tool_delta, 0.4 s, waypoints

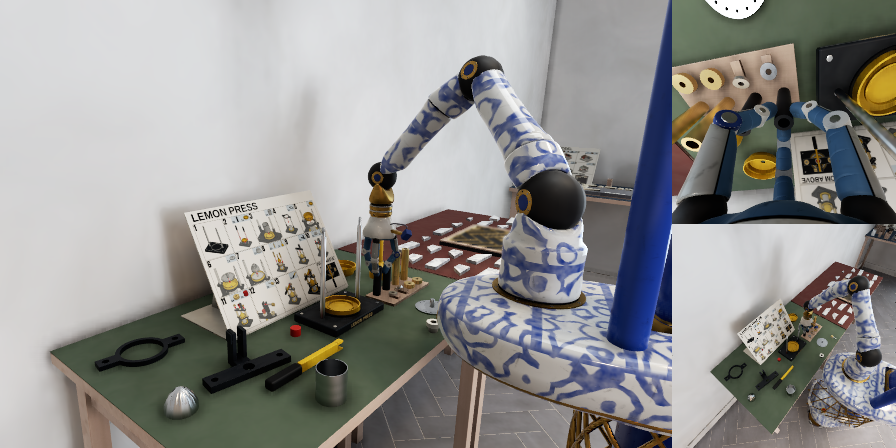R 122 411 1149, 0 100 0, -98 0 -22, 18, tips 0 -17 147, 14 8 147, -15 8 147. Base. Camera 493, 1 24 97, 100 -2 0

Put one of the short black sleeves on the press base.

R500500487500500500483t500511495i486492492m514492492
